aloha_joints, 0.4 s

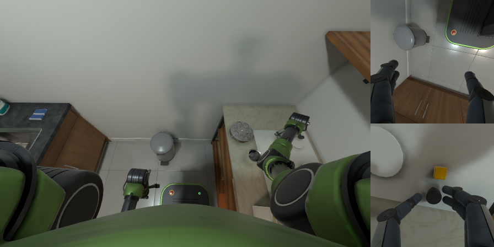R joints 43 28 60 -20 -54 -147, 505 -657 864, -1 3 -100, -35 94 3, 39, tips 0 -29 145, 12 27 146, -12 27 146. L joints -3 -44 125 0 -105 9, 173 230 833, 27 9 -96, -96 -6 -28, 126, tips 0 75 145, 12 -74 147, -12 -74 147. Torso joints 713. Base. Camera 98 0 1702, 50 1 -87, 3 -100 0
[-0.056, -0.768, 2.177, -0.005, -1.826, 0.159, 1.00, 0.000, 0.075, 0.145, 0.012, -0.074, 0.147, -0.012, -0.074, 0.147, 0.754, 0.489, 1.042, -0.341, -0.946, -2.561, 0.31, 0.000, -0.029, 0.145, 0.012, 0.027, 0.146, -0.012, 0.027, 0.146, 0.713, 0.000, 0.000, 0.000]

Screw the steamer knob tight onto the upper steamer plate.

[-0.056, -0.768, 2.177, -0.005, -1.826, 0.159, 1.00, 0.000, 0.075, 0.145, 0.012, -0.074, 0.147, -0.012, -0.074, 0.147, 0.754, 0.489, 1.042, -0.341, -0.946, -2.561, 0.21, 0.000, -0.021, 0.145, 0.012, 0.021, 0.146, -0.012, 0.021, 0.146, 0.713, 0.000, 0.000, 0.000]
